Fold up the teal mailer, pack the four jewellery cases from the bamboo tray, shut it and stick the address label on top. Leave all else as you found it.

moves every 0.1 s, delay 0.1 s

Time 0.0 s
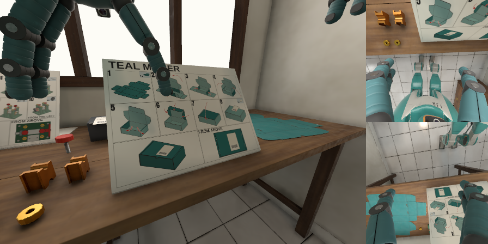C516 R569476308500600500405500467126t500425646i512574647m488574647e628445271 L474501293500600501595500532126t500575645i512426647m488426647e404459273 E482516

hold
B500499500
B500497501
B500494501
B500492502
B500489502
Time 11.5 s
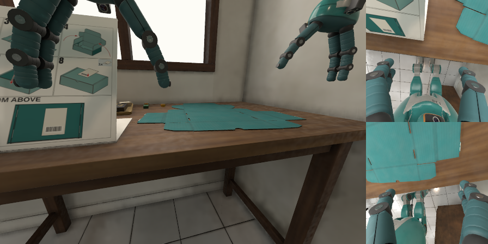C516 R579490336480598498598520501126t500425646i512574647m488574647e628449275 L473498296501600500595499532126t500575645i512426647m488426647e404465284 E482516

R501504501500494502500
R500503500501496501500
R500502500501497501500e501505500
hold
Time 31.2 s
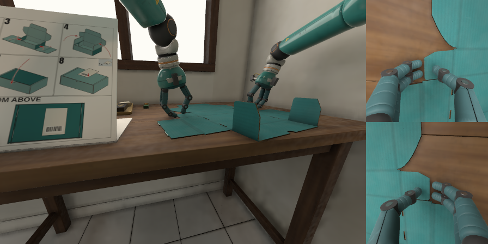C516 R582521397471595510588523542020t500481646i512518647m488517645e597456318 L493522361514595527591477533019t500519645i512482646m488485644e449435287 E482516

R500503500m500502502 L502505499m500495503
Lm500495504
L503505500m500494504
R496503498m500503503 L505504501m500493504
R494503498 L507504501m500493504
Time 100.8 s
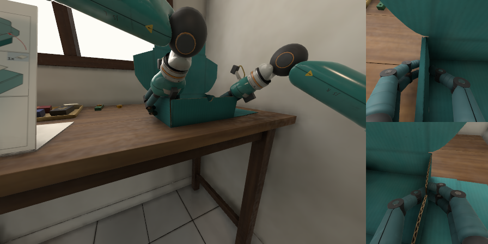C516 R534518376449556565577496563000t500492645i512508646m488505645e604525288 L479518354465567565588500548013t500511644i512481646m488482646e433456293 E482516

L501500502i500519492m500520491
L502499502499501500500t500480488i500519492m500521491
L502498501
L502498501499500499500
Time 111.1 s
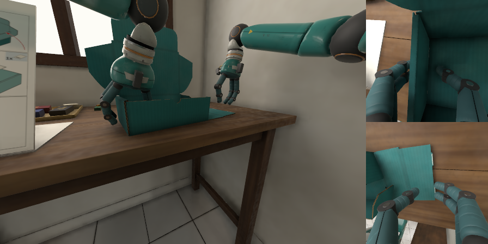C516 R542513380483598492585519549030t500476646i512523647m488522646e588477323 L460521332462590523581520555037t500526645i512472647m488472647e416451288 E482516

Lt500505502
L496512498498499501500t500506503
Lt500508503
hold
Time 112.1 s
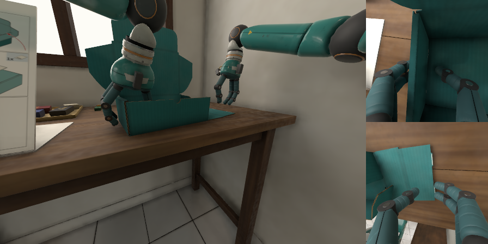C516 R542514380483598492585519549030t500476646i512523647m488522646e588477324 L460521332463590524581518556037t500526645i512472647m488472647e416452288 E482516

Lt500513503
Lt500514503
R495498497499499503500t500499500i500501500m500502500
R487495489497498509500 Lt500515503
R482493483496498513500t500498500i500503500m500503500
R481493482496497514500 Lt500515503
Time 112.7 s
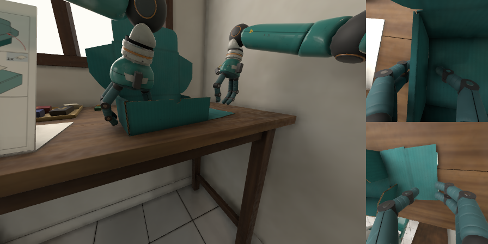C516 R539512378477597490583525549032t500475646i512523647m488524646e589478323 L460521332463590524581518556038t500527645i512472647m488472647e416452288 E482516

R481492482495497514500t500497500i500503500m500503500 Lt500516504
R480492482495497514500
R480494483496497513500t500498500i500502500m500502500
R479497483496498511500 Lt500517503
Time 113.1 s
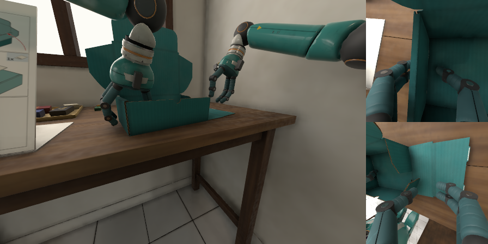C516 R530508369458589483574544551037t500472646i512526647m488527646e593481321 L460521332463590524581518556038t500527645i512472647m488472647e416452288 E482516

R477499484497499507500 L498514500
R476502485
R475503485
R474502485
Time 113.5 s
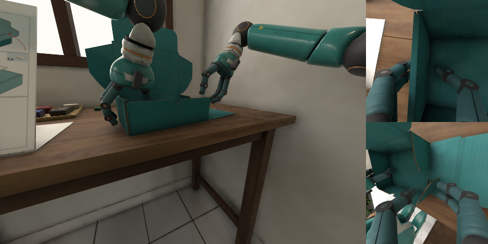C516 R520507362449584480568553551039t500471646i512528647m488528647e593485320 L460521332463590524581518556038t500527645i512472647m488472647e416452288 E482516

R476501486
R480501488 Lt500517502
R491501495
R508500507
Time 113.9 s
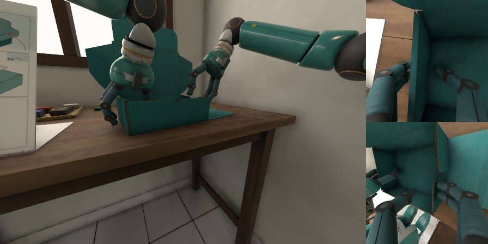C516 R510508355450584480568553551040t500471646i512528647m488528647e591487321 L460521332463590524581518556038t500527645i512472647m488472647e416452288 E482516

R521500516
R528500521500500499500 Lt500516503
R528502525502500496500t500501500i500499500m500499500
R526504529503500491500
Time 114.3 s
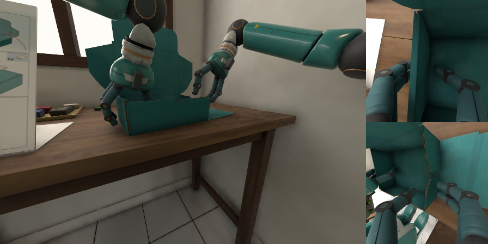C516 R517507360450584480568553551040t500471646i512528647m488528647e592485320 L460521332463590524581518556039t500528644i512472647m488472647e416452288 E482516

R523506531504501487500t500503499
R522505531504501486500t500506498i500496499m500496499
R523506531505501486500t500502500i500499500m500499500
R523506531505501487500t500504499i500497499m500497499
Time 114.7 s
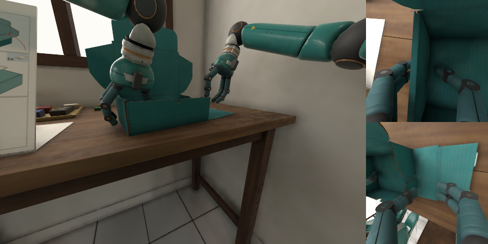C516 R528509372464592484576539552035t500474645i512526647m488526646e588480323 L460521332463590524581518556039t500528644i512472647m488472647e416452288 E482516

R521506528504501488500t500500501i500498501m500498501
R518505524504500489500t500501500i500498500m500499500
R512504517503500492500t500505499i500496499m500496499
R505502508t500499500i500499500m500499500
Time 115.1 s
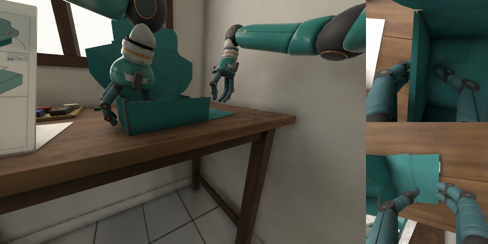C516 R538511383481598490582522553031t500476645i512524647m488524646e582475326 L460521332463590524581518556039t500528644i512472647m488472647e416452288 E482516

hold
Rt500497501
Lt500516504
hold
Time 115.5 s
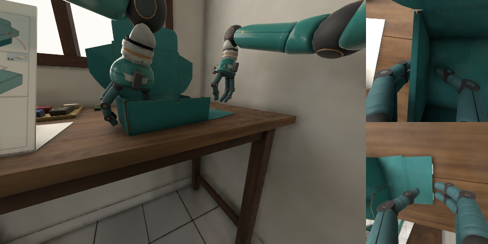C516 R540511385484598491582519554031t500476645i512523647m488523646e581475327 L460521332463590524581518556038t500527645i512472647m488472647e416452288 E482516

hold
R500502502
Lt500516503
R499502502
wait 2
R489499487498500506500t500499500i500501500m500501500e513499495
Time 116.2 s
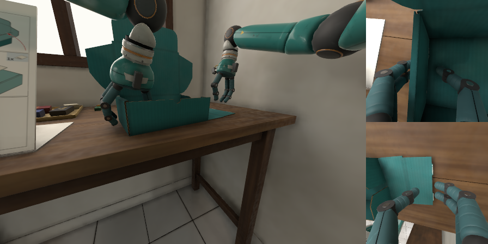C516 R540512385484598491582519554031t500476645i512523647m488523646e581475327 L460521332463590524581518556038t500527645i512472647m488472647e416452288 E482516

R479497473496499512500t500498500i500502500m500502500
R476496467496499513500
R476496467496499514500t500498500i500502500m500502500
R475496467495499514500
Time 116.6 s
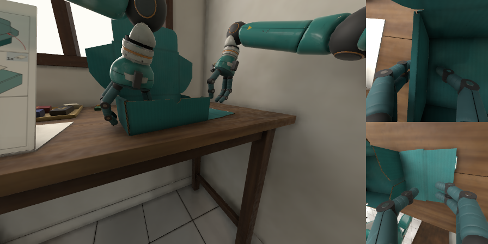C516 R531510374469594488578533554034t500474646i512525647m488525646e588476324 L460520332463590524581518556038t500527645i512472647m488472647e416452288 E482516

R475496467495500514500
R471498470496500510500
R468500474498500506500
R466501477499499503500
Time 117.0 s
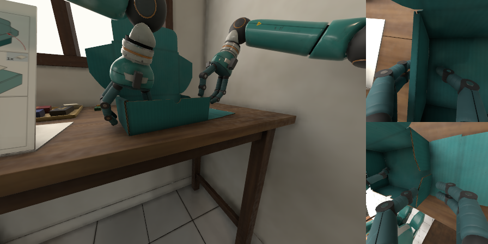C516 R518508360454587483571548552036t500473646i512526647m488526646e594481320 L460520332463590524581518556038t500527645i512472647m488472647e415452288 E482516

R467502479
R473502482498500502500
R482501487497500502500
R499501500499500501500m500499500
